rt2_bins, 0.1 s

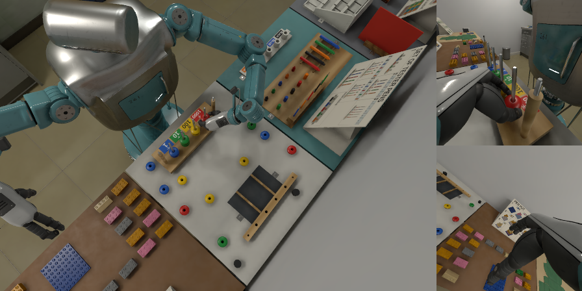R 394 -408 1218, 0 0 -100, 100 0 0, 96, tips 15 -12 123, 21 106 124, 4 106 125. L 362 126 895, -65 2 -76, 2 100 0, 21, tips 16 -21 124, 15 -70 126, 7 -44 66. Base. Camera 709 -135 1882, -22 21 -95, 68 73 1

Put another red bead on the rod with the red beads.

0 128 128 128 128 128 128 0 128 128 128 128 128 128 128 128 128 129 128 129 128 128 128 205 127 130 128 128 127 128 128 128 128 128 128 128
